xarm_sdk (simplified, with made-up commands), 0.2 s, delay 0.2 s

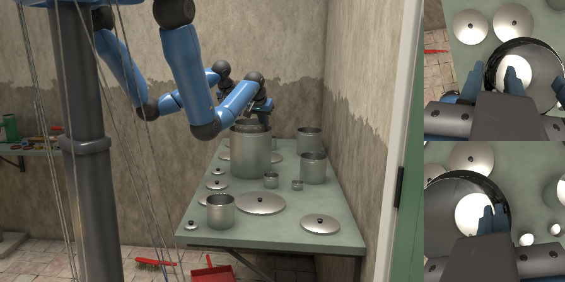R 603 -113 227, 50 16 -85, 29 -96 -1, 4. L 563 19 268, 50 16 -85, 30 -95 -1, 34. Base. Camera -559 -1034 584, 66 70 -28, 73 -69 -3
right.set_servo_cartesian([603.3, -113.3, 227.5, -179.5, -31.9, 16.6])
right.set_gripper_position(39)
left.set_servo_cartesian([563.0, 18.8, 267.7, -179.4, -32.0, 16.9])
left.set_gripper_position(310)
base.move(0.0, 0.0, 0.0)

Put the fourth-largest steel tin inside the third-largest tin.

right.set_servo_cartesian([603.5, -113.0, 228.2, -179.1, -31.7, 16.4])
right.set_gripper_position(0)
left.set_servo_cartesian([562.1, 19.1, 231.1, -179.0, -31.9, 16.6])
